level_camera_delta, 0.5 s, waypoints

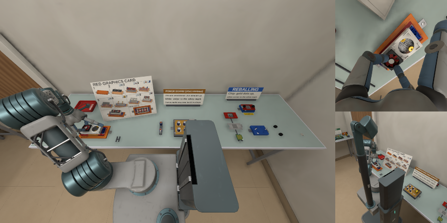R -565 659 389, -1 100 0, -1 0 -100, 26, tips 0 -22 158, 124 0 138, 0 24 158, -124 0 138. Base. Head -90 52. Camera 746, 0 79 62, 100 0 0

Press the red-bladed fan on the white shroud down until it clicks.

R500517500500500500485t500499500i500500500m500492499r500500500 B500500500
